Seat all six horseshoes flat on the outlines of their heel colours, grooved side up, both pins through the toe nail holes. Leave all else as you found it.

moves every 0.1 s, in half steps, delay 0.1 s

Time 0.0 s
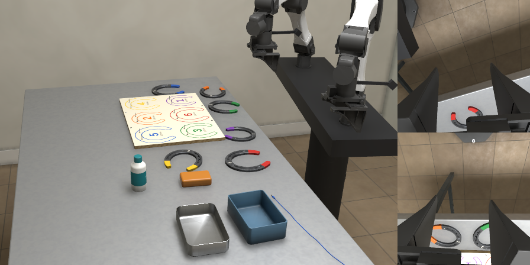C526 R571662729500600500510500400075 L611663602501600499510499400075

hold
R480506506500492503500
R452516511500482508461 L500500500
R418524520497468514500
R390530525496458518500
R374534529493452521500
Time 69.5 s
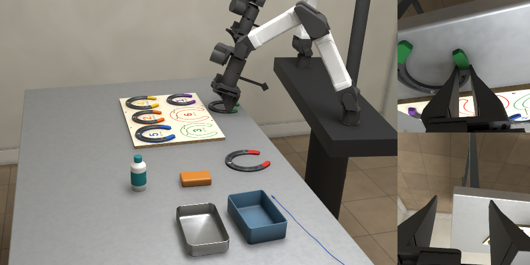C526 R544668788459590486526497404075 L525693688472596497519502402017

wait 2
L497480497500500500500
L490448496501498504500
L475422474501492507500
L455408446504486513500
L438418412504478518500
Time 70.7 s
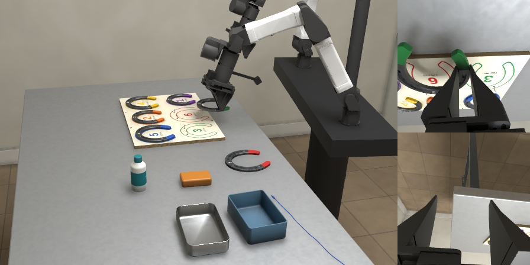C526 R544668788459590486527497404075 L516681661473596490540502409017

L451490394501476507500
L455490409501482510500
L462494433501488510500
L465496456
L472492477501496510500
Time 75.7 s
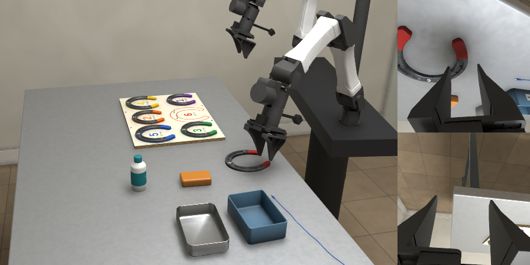C526 R544668788459590486526497404075 L547687591474593475573502432039

L500538500
L501532501
L499526504
hold
L501510501
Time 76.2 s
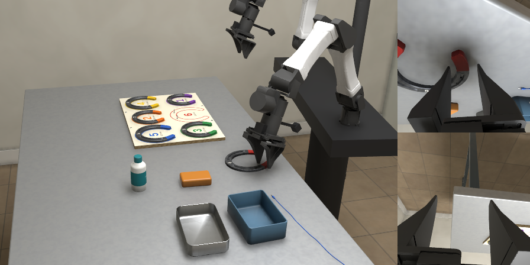C526 R544668788459590486526497404075 L546694591474593475573502432039

L501508501503502500461
hold
hold
hold
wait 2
L494476497500500503500
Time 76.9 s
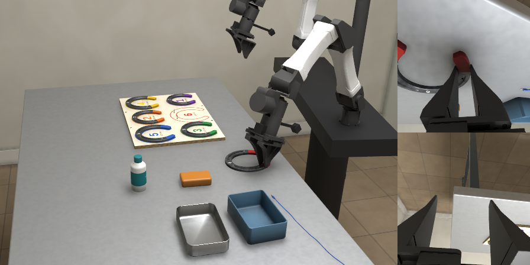C526 R544668788459590486526497404075 L546694591473593475573503432018

L484442499497500506500
L465416521496502510500
L439400544491502517500
L412406576490504521500
L398424599490506521500
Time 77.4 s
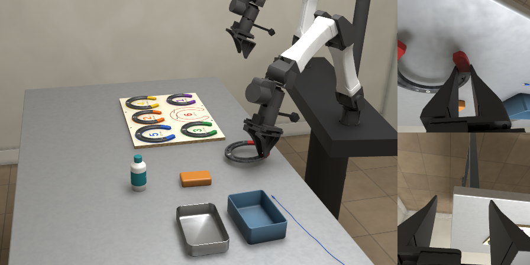C526 R544668788459590486526497404075 L544686598476594477572502431018

L395446613493506518500
L398460616496504516500
L401464618496504516500
L399466620
L398470624497504514500
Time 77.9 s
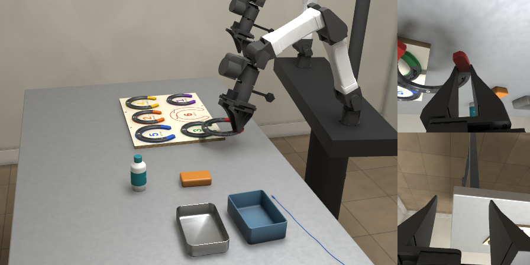C526 R544668788459590486526497404075 L526681626472593476569502427018

L396472626500504514500
L398472627500504514500
L401470621500504514500
L406470610
L415474596501502516500
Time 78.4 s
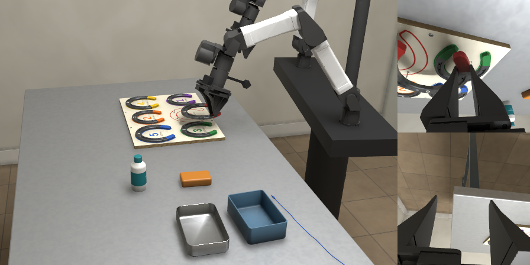C526 R544668788459590486526497404075 L508681654472593476565500424018

L429482573
L443488548
L456484527
hold
hold
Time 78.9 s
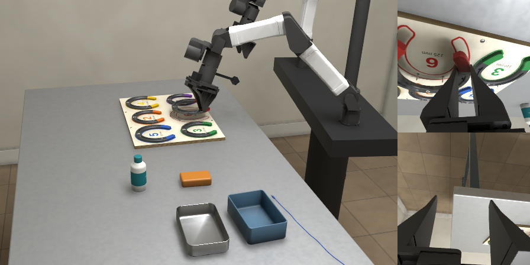C526 R544668788459590486526497404075 L501684667472593477564500423018

hold
L467472498499498518500
L466480497497498520500
L466484494
L470484498
